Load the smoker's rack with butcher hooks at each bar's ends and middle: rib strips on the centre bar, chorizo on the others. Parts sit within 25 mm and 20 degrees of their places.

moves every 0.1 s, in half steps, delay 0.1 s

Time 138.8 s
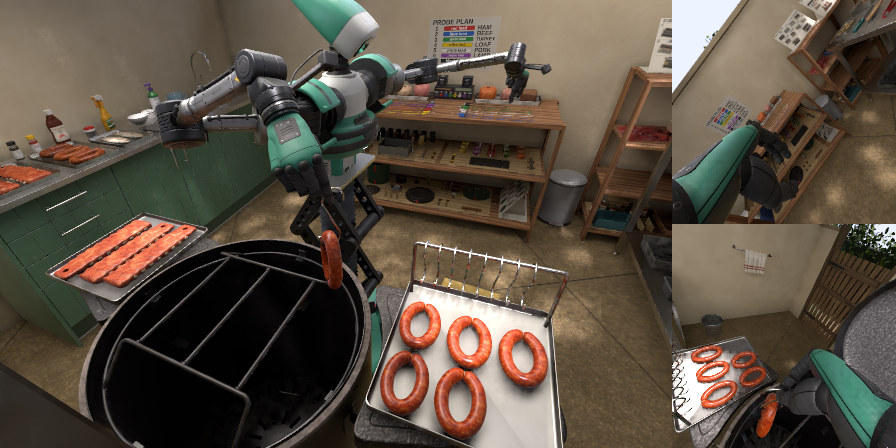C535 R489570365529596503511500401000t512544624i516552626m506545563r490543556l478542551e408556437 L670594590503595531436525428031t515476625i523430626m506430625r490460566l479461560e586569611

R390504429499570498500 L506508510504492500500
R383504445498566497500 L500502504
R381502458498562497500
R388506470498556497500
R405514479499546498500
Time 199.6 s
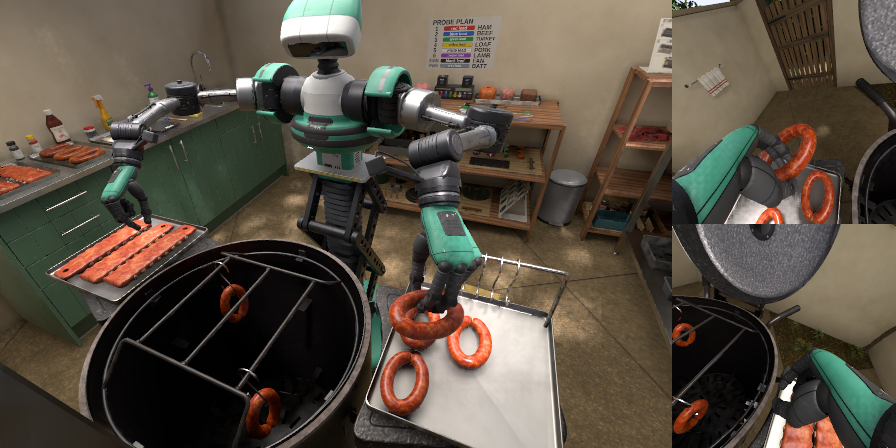C535 R372608418528595487457501410005t515533624i516561625m507543574r490540566l479539560e371563532 L524596336475596487475507596019t515473624i524439625m507440625r490457556l478458551e580569435

R405464515498478497500 L485476506496518505500
R428472511499484498500 L493488504
R454484508499490498500
R477490504498494501500
R492496502 L502498499499500503500
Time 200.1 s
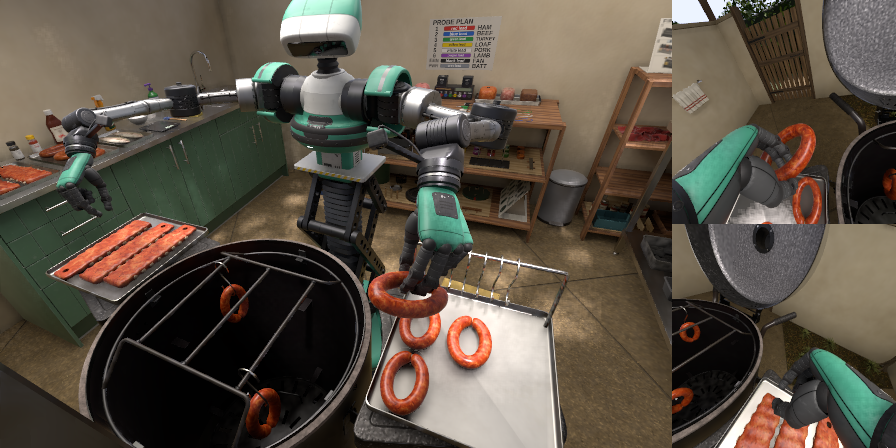C535 R351600422533594490472500404005t515532624i516561625m506544574r490540566l478539560e373564528 L520590338469594487489510599019t516473624i524439625m507441625r490457556l478458551e582568436

hold
hold
hold
B500500502
B500500509
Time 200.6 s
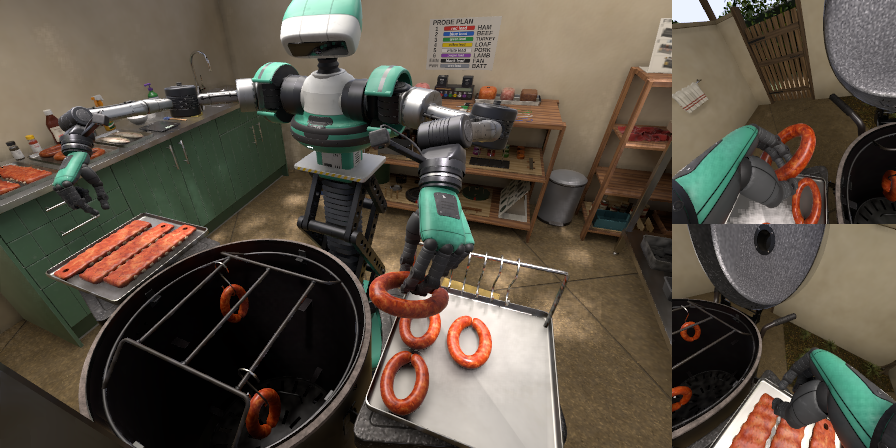C535 R350600422533594491473500404005t515532624i516561625m506544574r490540566l478539560e373564527 L520590338468594487489510599019t516473624i524439625m507441625r490457556l478458551e582568436

L501500502 B499500518
B499500528
B499500536
B499500544
B499500552
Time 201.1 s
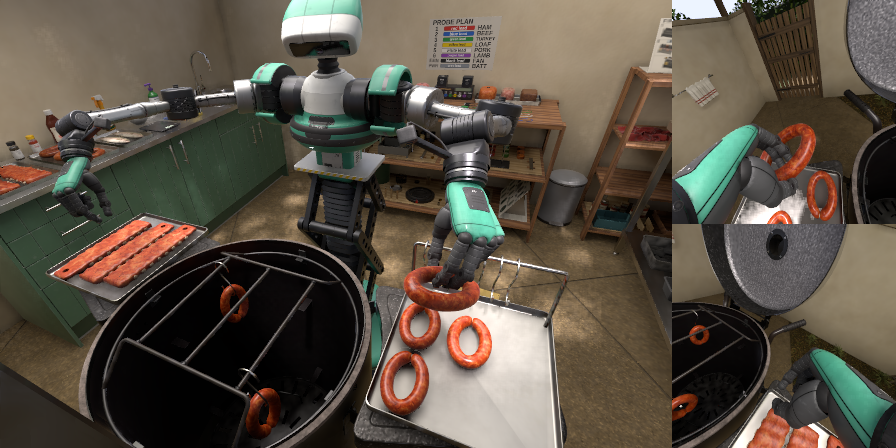C535 R359600412533594493481500402005t515532624i516561625m506544574r490540566l478539560e373564518 L534590341469594485481510598019t516473624i524439625m507441625r490457556l478458551e589568444

Lt501482495i498510497 B499500560
B498500566
B497500571
B498500576
B498500580
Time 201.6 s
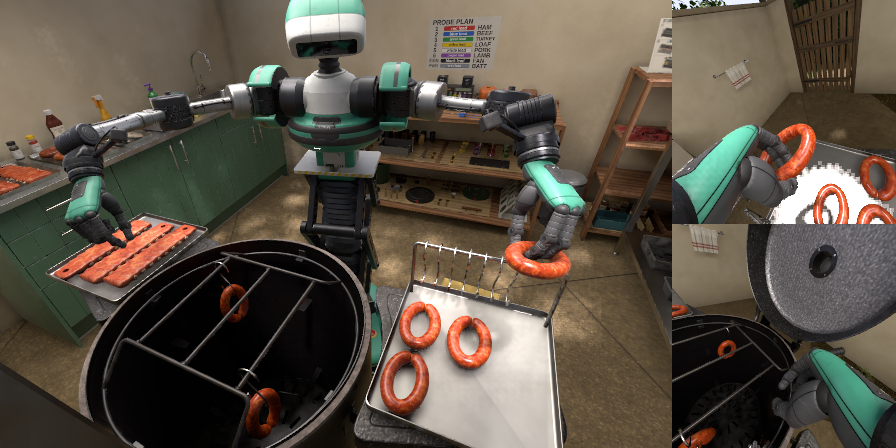C535 R387600386534594501502500400005t515532624i516561625m506544574r490540566l478539560e378564493 L574590355473594478460510591019t515473624i524439626m507441625r490457556l478458551e605568468

B498500582
B497500584
B498500586
B498500586
B498500584
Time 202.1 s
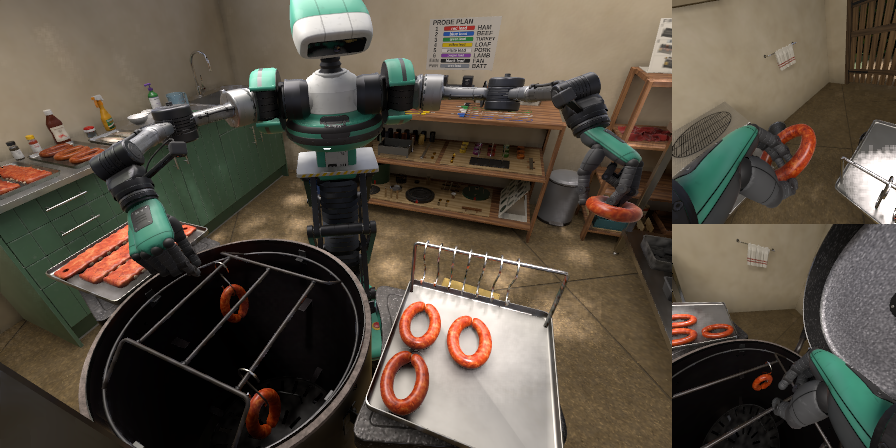C535 R434600362532594511532500405005t515532624i516561625m506544574r490540566l478539560e394564462 L622590388481594471435510575019t515473624i524439626m507441625r490457556l478458551e618568505

B497500582
B498500579
B498500576
B498500571
B498500565
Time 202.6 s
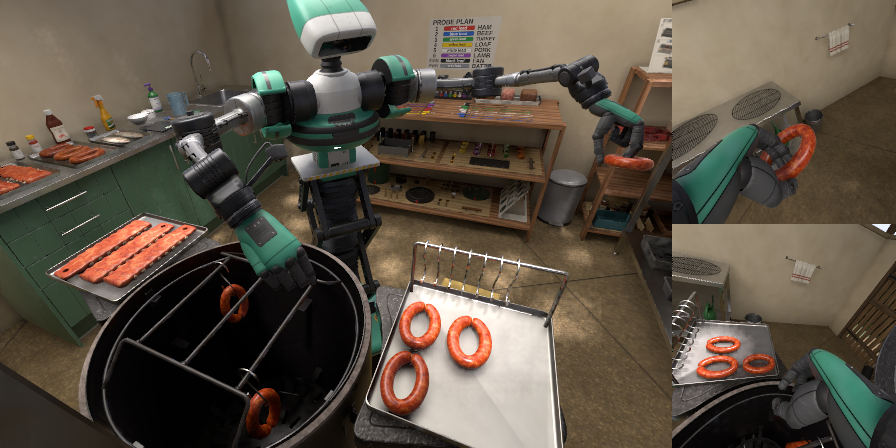C535 R485600354528594520558500419005t515532624i516561625m506544574r490540566l478539560e417564437 L656590433490594467416510553019t515473624i524439626m507441625r490457556l478458551e619568543

B498500558
B498500551
L498498501502500499500 B499500543
B499500535
L499498498 B499500526
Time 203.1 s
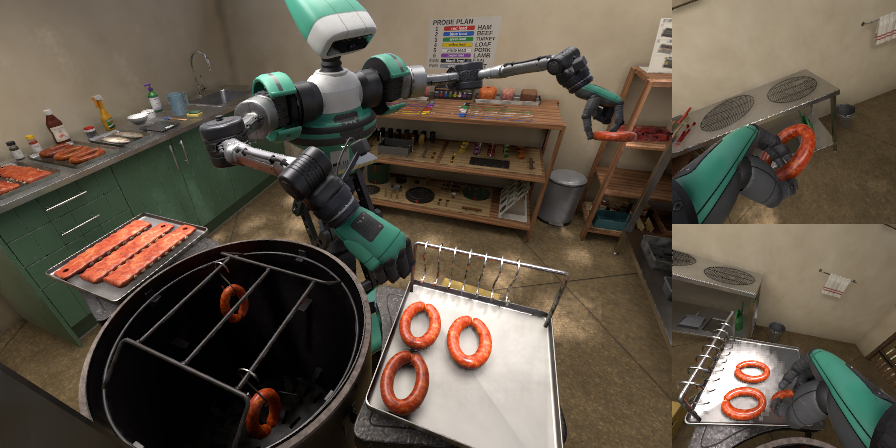C535 R520600357523594525573500432005t515532624i516561625m506544574r490540566l478539560e437564424 L672590470497594466407510535019t515473624i524439626m507441625r490457556l478458551e613568569

B500500517
B500500509
B502499510
B506498523
Lt500482495 B511496541
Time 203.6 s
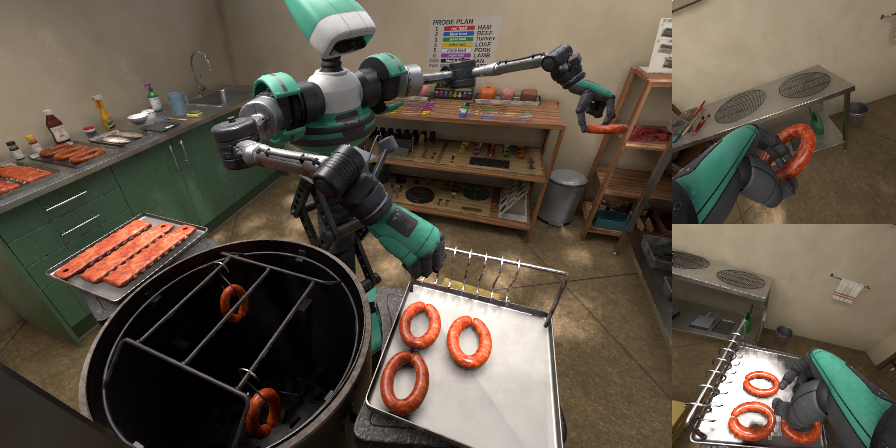C535 R531600359522594526578500437005t515532624i516561625m506544574r490540566l478539560e444564421 L675590481499594466405510529019t515473624i524439626m507441625r490457556l478458551e610568577

B515495554
B517495560
B516495560
B514495552
R496496505500500500500 B510497537
